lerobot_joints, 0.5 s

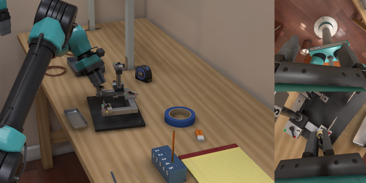R joints -4 46 88 -49 79 148, 671 -344 955, -26 -51 -82, -90 44 0, 14. L joints -41 28 89 -15 77 19, 530 -26 1201, 0 0 -100, -46 -89 0, 94. Camera -863 -705 1712, 88 12 -45, 14 -99 0
{"right_j1.pos": -3.6, "right_j2.pos": 45.9, "right_j3.pos": 87.9, "right_j4.pos": -49.3, "right_j5.pos": 78.8, "right_j6.pos": 147.9, "right_grip.pos": 15, "left_j1.pos": -40.9, "left_j2.pos": 28.3, "left_j3.pos": 88.7, "left_j4.pos": -15.4, "left_j5.pos": 76.8, "left_j6.pos": 19.1, "left_grip.pos": 100}

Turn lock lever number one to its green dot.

{"right_j1.pos": -5.8, "right_j2.pos": 45.3, "right_j3.pos": 85.5, "right_j4.pos": -47.6, "right_j5.pos": 82.0, "right_j6.pos": 146.6, "right_grip.pos": 51, "left_j1.pos": -40.9, "left_j2.pos": 28.3, "left_j3.pos": 88.7, "left_j4.pos": -15.4, "left_j5.pos": 76.8, "left_j6.pos": 19.1, "left_grip.pos": 100}
